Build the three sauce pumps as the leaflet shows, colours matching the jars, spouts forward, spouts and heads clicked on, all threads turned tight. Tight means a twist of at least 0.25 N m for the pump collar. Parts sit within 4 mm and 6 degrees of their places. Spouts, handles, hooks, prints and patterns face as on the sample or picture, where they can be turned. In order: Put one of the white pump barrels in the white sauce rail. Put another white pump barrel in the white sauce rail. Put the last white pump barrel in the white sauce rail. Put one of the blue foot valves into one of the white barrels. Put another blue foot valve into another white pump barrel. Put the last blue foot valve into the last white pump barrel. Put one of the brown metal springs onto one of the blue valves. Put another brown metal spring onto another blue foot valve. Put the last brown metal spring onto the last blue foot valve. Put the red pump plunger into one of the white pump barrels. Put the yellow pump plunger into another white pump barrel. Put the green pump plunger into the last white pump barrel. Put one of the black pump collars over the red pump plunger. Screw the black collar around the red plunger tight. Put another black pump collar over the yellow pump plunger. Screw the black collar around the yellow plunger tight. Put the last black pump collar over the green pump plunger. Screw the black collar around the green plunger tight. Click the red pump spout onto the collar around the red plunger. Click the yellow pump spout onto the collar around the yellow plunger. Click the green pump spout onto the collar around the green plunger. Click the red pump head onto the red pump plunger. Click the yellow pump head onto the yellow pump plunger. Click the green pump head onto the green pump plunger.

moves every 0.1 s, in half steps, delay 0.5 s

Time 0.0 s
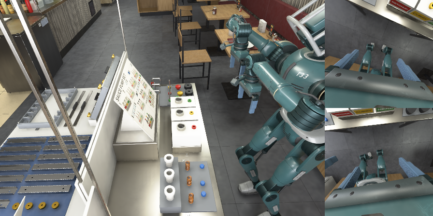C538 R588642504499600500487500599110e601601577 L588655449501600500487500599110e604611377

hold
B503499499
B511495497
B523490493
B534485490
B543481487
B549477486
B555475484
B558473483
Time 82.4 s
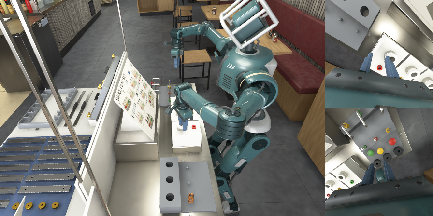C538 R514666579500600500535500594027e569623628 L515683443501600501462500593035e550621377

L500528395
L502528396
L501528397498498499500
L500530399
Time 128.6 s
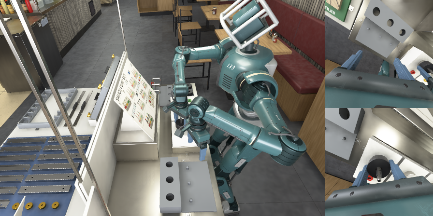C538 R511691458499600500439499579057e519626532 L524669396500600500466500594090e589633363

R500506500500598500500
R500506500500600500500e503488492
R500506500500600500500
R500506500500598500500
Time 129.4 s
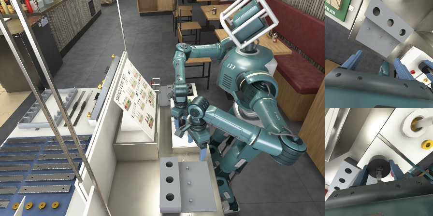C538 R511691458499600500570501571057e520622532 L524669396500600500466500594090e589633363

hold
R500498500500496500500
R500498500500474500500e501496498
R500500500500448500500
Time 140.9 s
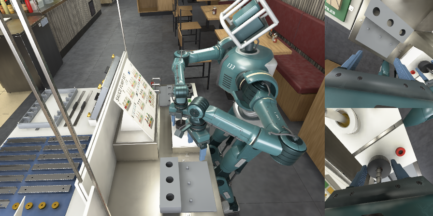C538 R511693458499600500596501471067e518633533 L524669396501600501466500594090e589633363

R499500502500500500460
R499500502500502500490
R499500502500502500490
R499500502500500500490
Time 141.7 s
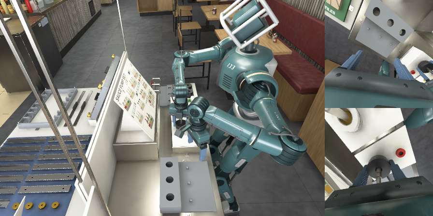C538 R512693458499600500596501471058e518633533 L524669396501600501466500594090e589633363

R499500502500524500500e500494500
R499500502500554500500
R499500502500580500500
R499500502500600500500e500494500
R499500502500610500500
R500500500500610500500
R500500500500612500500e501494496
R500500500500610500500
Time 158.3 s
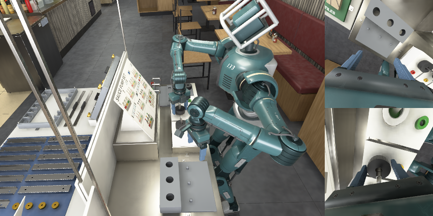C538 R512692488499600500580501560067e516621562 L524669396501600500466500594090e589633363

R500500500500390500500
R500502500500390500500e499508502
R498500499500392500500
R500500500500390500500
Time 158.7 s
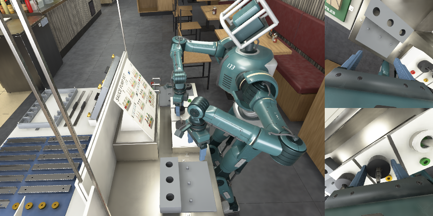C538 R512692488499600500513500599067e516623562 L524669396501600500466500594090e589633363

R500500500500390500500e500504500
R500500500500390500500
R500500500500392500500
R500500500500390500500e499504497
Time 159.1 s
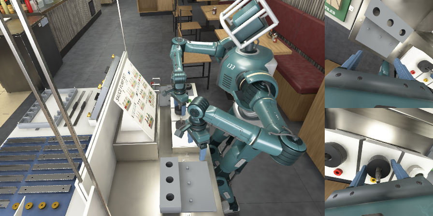C538 R512692488499600500444500583067e516624562 L524669396501600501466500594090e589633363

R500500500499390502500
R500500500499392502500
R500500500500392500500e499504497
R500500500500390500500
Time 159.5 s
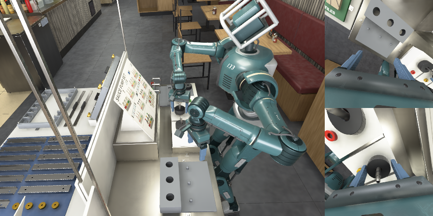C538 R512692488500600500401500517067e516626562 L524669396501600501466500594090e589633363

R500500500500390500500
R500500500500390500500e500500500
R500500500500390500500
R500500500500392500500
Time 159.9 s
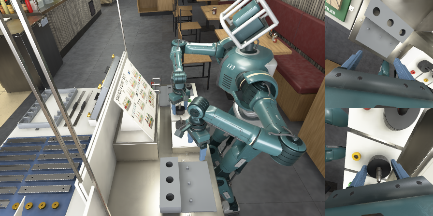C538 R512692488499600500420499440067e516627563 L524669396501600501466500594090e589633363

R500500500500390500500
R500500500500392500500e500498500
R500500500500390500500
R500500500500394500500
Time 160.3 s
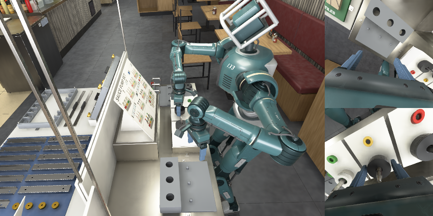C538 R512692488499600500490500401067e516628563 L524669396501600500466500594090e589633363

R500500500498410499500
R500500500498432499500
R500500500500462500500e500498500
hold
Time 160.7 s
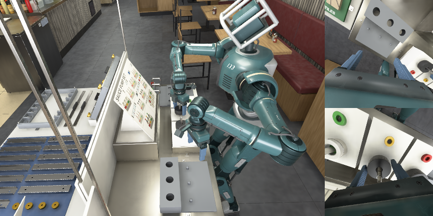C538 R512692488499600501565501424067e515629563 L524669396500600500466500594090e589633363

hold
R500502500500502500460
R500502500500500500460
R500500500500500500460
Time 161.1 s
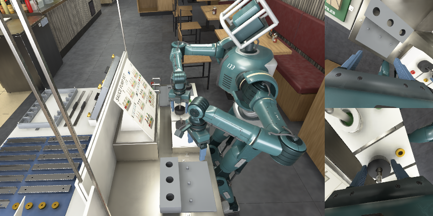C538 R512692488500600500597500474067e515630563 L524669396501600500466500594090e589633363

R500500500500500500490
R500500500500500500490
R500500500500500500490
hold
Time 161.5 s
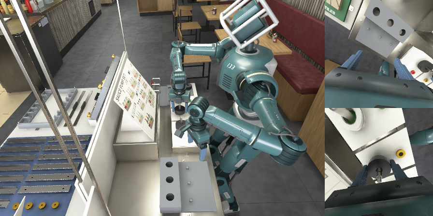C538 R512692488499600500597501476058e515630563 L524669396501600500466500594090e589633363

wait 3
R500500500500526500500
R500500500500554500500
R500500500500580500500e501494503
R500500500500598500500
R500500500500608500500
R499500502500608500500e501494503
R499500502500608500500
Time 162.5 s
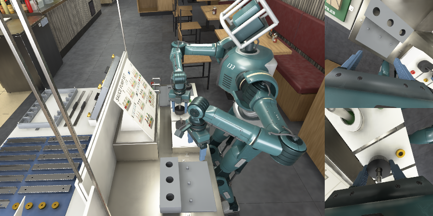C538 R512692488499600500595501469057e515630563 L524669396501600501466500594090e589633363

R499500502500610500500
R499500502500610500500
R499500502501608498500e501490496
R499500502501610498500
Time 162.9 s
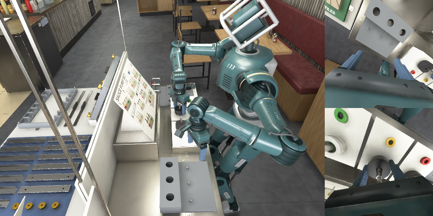C538 R512692488499600500545500411057e516629563 L524669396501600501466500594090e589633363

R499500502501610498500
R499500502501610498500
R499500502501610498500
R499500502501610498500e501492496
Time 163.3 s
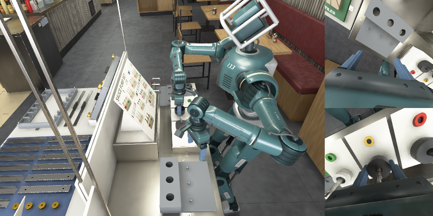C538 R512692488499600500476499403057e516629563 L524669396501600501466500594090e589633363

R501500503501610498500
R501500503501610498500
R501500503501610498500e501492503
R501500503501610498500
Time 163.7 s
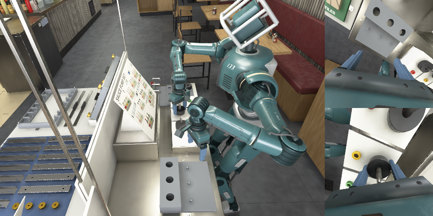C538 R512693488499600500408499460057e516628563 L524669396501600501466500594090e589633363

R501500503499610497500
R502500501498610499500e502490501
R502500501498608499500
R502500501498608499500
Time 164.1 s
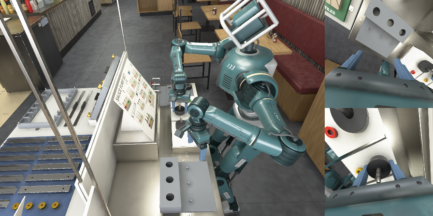C538 R512693488499600500408499540057e516626562 L524669396501600501466500594090e589633363

R502500501498610499500
R502500501498610499500e501492498
R502500501500610500500
R502500501500610500500
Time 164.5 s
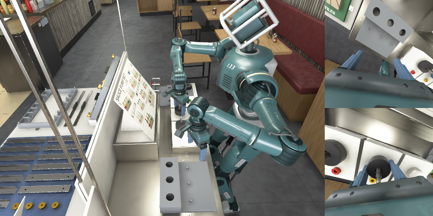C538 R512693488499600500466499594057e516624562 L524669396501600501466500594090e589633363

R502500501500606500500
R502500501500588500500e502488501
R500500500500568500510
R500500500500538500500
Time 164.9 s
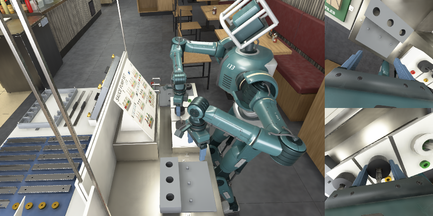C538 R512693488499600501536500593057e516623561 L524669396501600501466500594090e589633363

hold
hold
R500500500500496500500
R500500500500474500500
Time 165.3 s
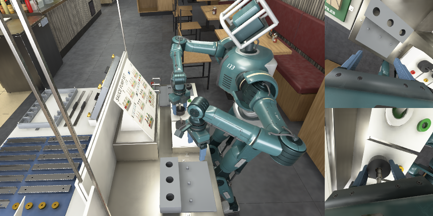C538 R512693488499600500590501544057e516622561 L524669396501600501466500594090e589633363

R500500500500448500500
R500500500500422500500
R500500500500402500500e499506504
R500500500498392499500
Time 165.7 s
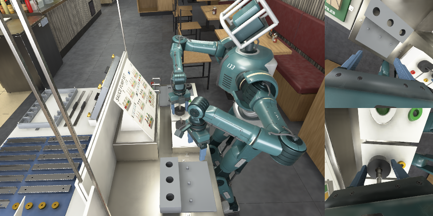C538 R512693488499600500596501528067e516621561 L524669396501600500466500594090e589633363

R500500500498392499500e499506504
R500500500500390500500
R500500500499390502500
R500500500500390500500e500504500
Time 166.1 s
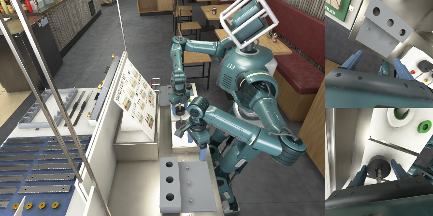C538 R512693488499600500574500567067e516623561 L524669396501600501466500594090e589633363

R500500500500390500500
R500500500500390500500
R500500500500392500500e499506504
R500500500500390500500
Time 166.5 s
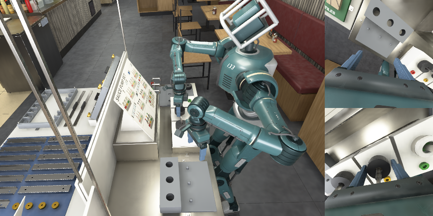C538 R512693488499600500502500600067e516625562 L524669396500600501466500594090e589633363

R500500500500390500500
R500502500500390500500e500500500
R500500500500390500500
R500500500500392500500
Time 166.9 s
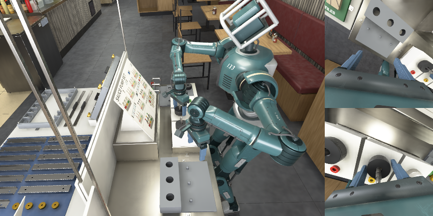C538 R512693488499600500436500577067e516626562 L524669396501600501466500594090e589633363

R500500500500392500500
R500500500499392502500e500500500
R500500500500390500500
R500500500500390500500
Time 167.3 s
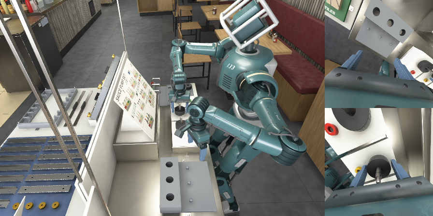C538 R512693488499600500400499496067e516627562 L524669396501600500466500594090e589633363

R500500500500390500500
R500500500500390500500e500500500
R500500500500390500500
R500500500500390500500
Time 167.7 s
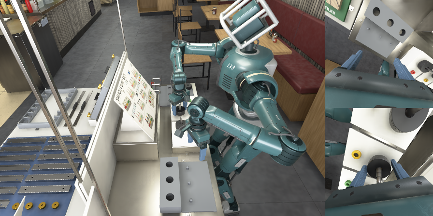C538 R512693488499600500427499432067e516628563 L524669396501600501466500594090e589633363

R500500500498390499500e500502500
R500500500498390499500
R500500500500394500500
R500500500500412500500
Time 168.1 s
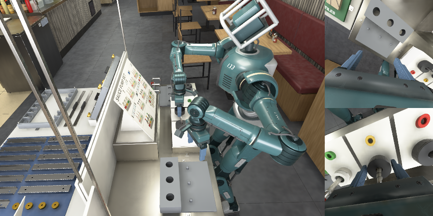C538 R512693488499600500500500400067e515629563 L524669396501600500466500594090e589633363

R498500499500434500500e500498500
R500500500500464500500
R500500500500486500500
hold
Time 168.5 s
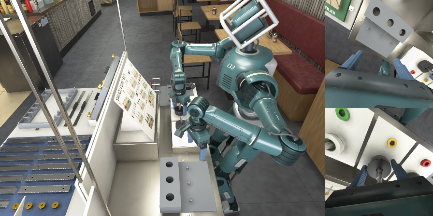C538 R512693488499600500573500432067e515629563 L524669396501600501466500594090e589633363

R500500500500502500460
R500500500500502500460
R500500500500500500460
R500500500499500502460
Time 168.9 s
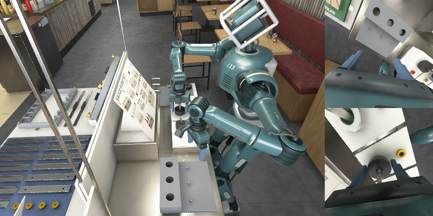C538 R512693488499600500597501475067e515630563 L524669396501600501466500594090e589633363

R500500500499500502490
R500500500500500500490
R500500500500500500490
hold
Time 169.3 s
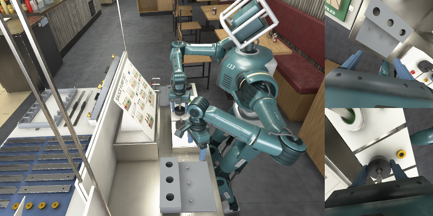C538 R512693488499600500597501476058e515630563 L524669396501600501466500594090e589633363

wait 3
R500500500500526500500
R500500500500554500500
R500500500500580500500
R500500500500600500500e501494503
R500500500500610500500
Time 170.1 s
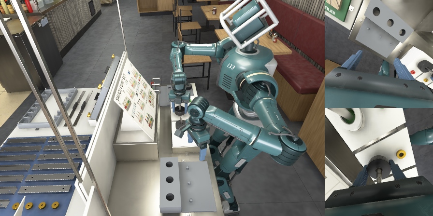C538 R512693488499600500597501476058e515630563 L524669396501600501466500594090e589633363

R500500500500612500500
R499500502500610500500e501494496
R499500502500612500500
R499500502500612500500
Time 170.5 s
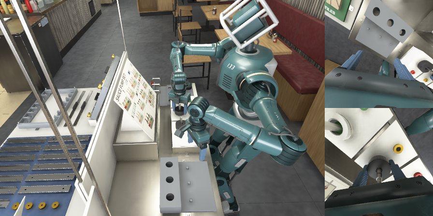C538 R512693488499600500583500444058e515630563 L524669396501600501466500594090e589633363

R499500502501612498500
R499500502501610498500e500492500
R499500502501612498500
R499500502501612498500
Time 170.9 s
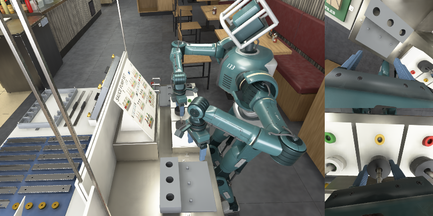C538 R512693488499600500505500400058e516629563 L524669396501600501466500594090e588634363

R499500502501612498500
R499500502501612498500e501492496
R501500503501612498500
R501500503501610498500
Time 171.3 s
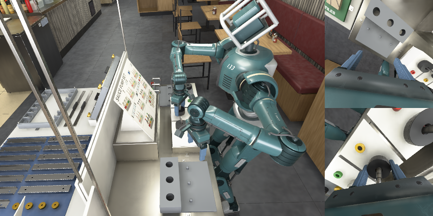C538 R512693488499600500430499429058e516628563 L524669396500600501466500594090e589633363

R501500503499612497500
R501500503499612497500e501490498
R501500503498612499500
R502500501498612499500
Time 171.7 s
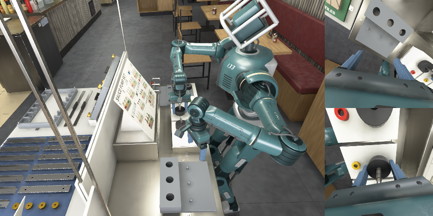C538 R512694488498600500400498494058e516627562 L524669396501600501466500594090e589633363

R502500501498612499500
R502500501498612499500
R502500501498608499500e501494503
R502500501498590499500
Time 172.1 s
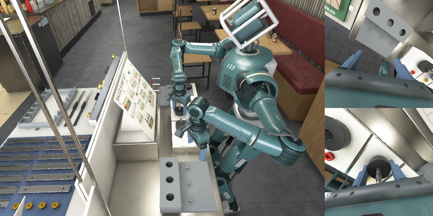C538 R512694488498600500428499569058e516626562 L524669396501600501466500594090e589634363

R502500501498568499500
R502500501498538499500
hold
R499500502500510500500
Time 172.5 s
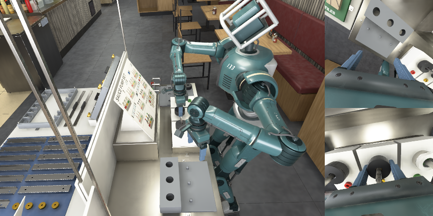C538 R512694488499600501502499600058e516625562 L524669396501600501466500594090e589634363

hold
hold
R499500502500506500516
hold
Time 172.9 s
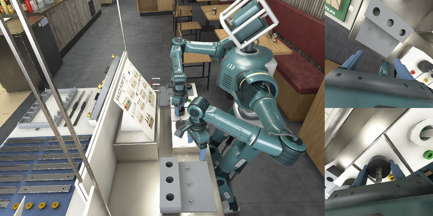C538 R512694488499600500549500587058e516625562 L524669396501600501466500594090e589633363

hold
hold
R501498498
R501484498
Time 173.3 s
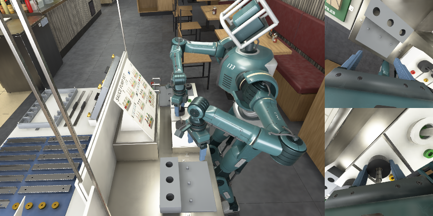C538 R512694488499600500549500587057e516625562 L524669396501600501466500594090e589633363

R500466500
R499438502e507462504
R501414503e510450507
R505412518e513454523
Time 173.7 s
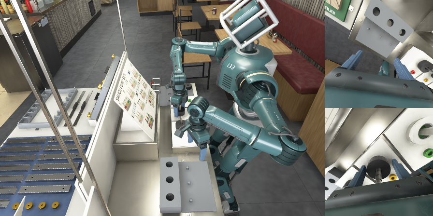C538 R512694489499600500552500586073e516625562 L524669396501600501466500594090e589633363

R510426540e517462540
R514454569502498501500
R519480591
R523496604501498498500
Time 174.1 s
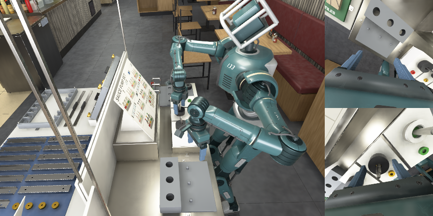C538 R512684489499600500552500586073e517617563 L524669396501600501466500594090e589633363

R523500604501496498500
R524506602
R524510602500498500500e559510596
R523516604
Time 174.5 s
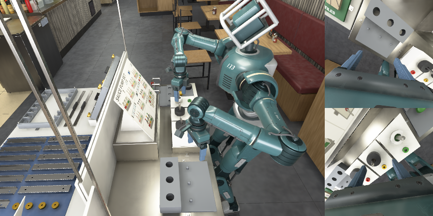C538 R514671497499600500551501586073e520612572 L524669396501600501466500594090e589633363

R524522602501498498500
R523528599
R521532598501498498500
R521538595502496501500
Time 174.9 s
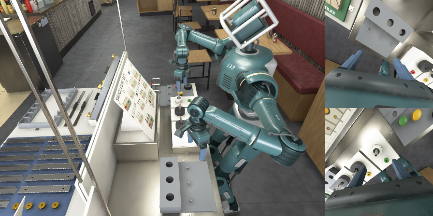C538 R518670519499600500549500587073e528614593 L524669396501600501466500594090e589633363

R522542594
R520544593
R520548593501498498500
R520548593
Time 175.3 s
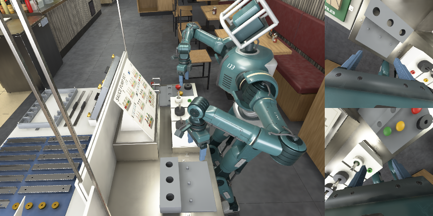C538 R523676544499600500548500588073e548622618 L524669396501600501466500594090e589633363

R519548591500498500500
R519546591
R520548590502498501500
R518550589502496501500
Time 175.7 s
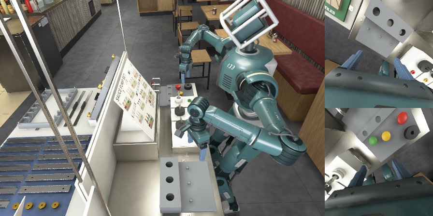C538 R528685565499600500547500589073e570630629 L524669396501600501466500594090e589633363

R517552586e567510494
R515554568e545508494
R510554547500498500500e522506495
R505544525
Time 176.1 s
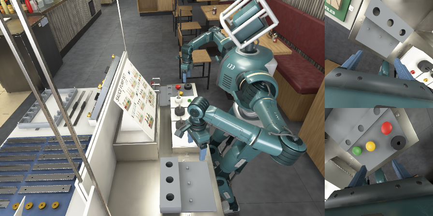C538 R531695583500600500545500589073e587634633 L524669396501600501466500594090e589633363

R502528508
R500514500
hold
hold
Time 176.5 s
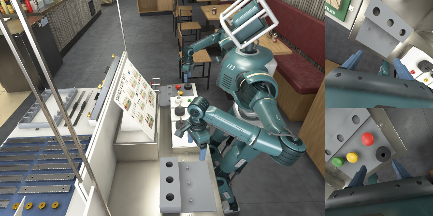C538 R535708602500600500543500590073e602637632 L524669396500600501466500594090e589633363

R500500500
hold
hold
R500512500
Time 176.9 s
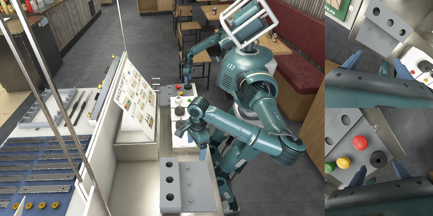C538 R536713604500600501543500590073e602637632 L524669396501600500466500594090e589633363

R500526500
R500538500
R502542501
R500536500
R500530500
R500520500
